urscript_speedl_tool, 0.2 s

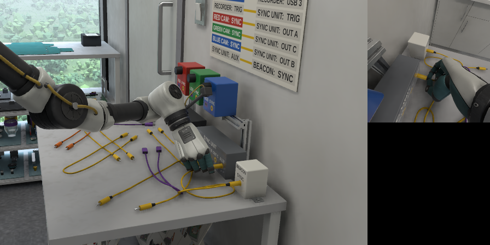R 83 474 1037, 40 89 21, 26 10 -96, 0, tips 15 41 105, 19 55 108, 6 45 63, -10 42 56, -22 42 51. Base. Camera 494, 1 31 95, 100 -3 0

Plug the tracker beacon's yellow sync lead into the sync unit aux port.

speedl(in_tool([0.000, 0.000, 0.000, 0.00, 0.00, 0.00]), a=5)
rq_move(255)
set_thumb([-0.010, -0.115, 0.070])
set_index([-0.020, 0.120, 0.065])
set_middle([0.000, 0.003, 0.028])
set_ring([0.000, -0.005, 0.020])
set_little([0.001, -0.012, 0.027])
set_base([0.000, 0.000, 0.00])
